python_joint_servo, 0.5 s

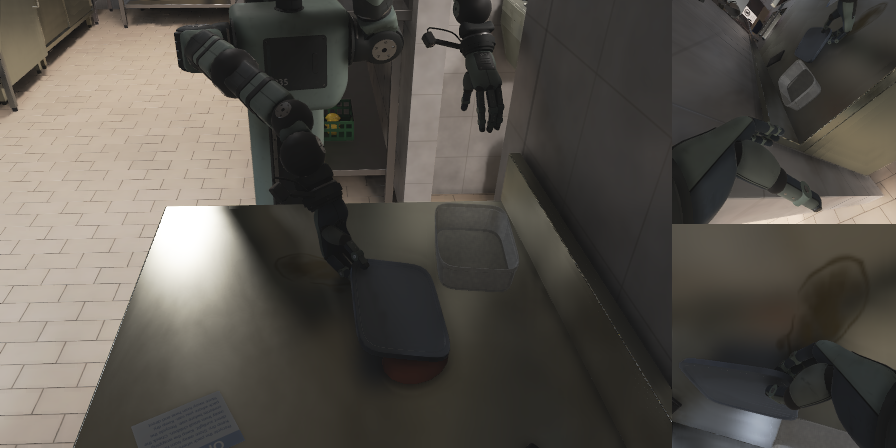R joints 102 -9 39 25 24 -33 135, 778 -6 917, 87 46 -20, -18 -8 -98, 12, tips 13 27 105, 18 52 106, 4 51 105, -11 49 103. L joints 160 -17 -42 117 -44 -14 -2, 481 290 1012, 0 0 -100, -100 0 0, 81, tips 13 10 103, 18 -89 104, 3 -89 105, -11 -90 102. Torso joints 620. Camera 1465 -193 1471, -81 18 -55, 21 98 0
right.servo_j([1.775, -0.156, 0.679, 0.444, 0.413, -0.568, 2.359])
right.gripper.move(0.012)
right.move_thumb(0.013, 0.027, 0.105)
right.move_index(0.018, 0.052, 0.106)
right.move_middle(0.004, 0.051, 0.105)
right.move_ring(-0.011, 0.049, 0.103)
left.servo_j([2.800, -0.297, -0.732, 2.038, -0.774, -0.240, -0.027])
left.gripper.move(0.081)
left.move_thumb(0.013, 0.010, 0.103)
left.move_index(0.018, -0.089, 0.104)
left.move_middle(0.003, -0.089, 0.105)
left.move_ring(-0.011, -0.090, 0.102)
torso.move(0.620)

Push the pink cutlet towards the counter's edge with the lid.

right.servo_j([1.753, -0.162, 0.653, 0.389, 0.369, -0.620, 2.340])
right.gripper.move(0.000)
right.move_thumb(0.013, 0.033, 0.105)
right.move_index(0.018, 0.046, 0.106)
right.move_middle(0.003, 0.045, 0.106)
right.move_ring(-0.011, 0.043, 0.102)
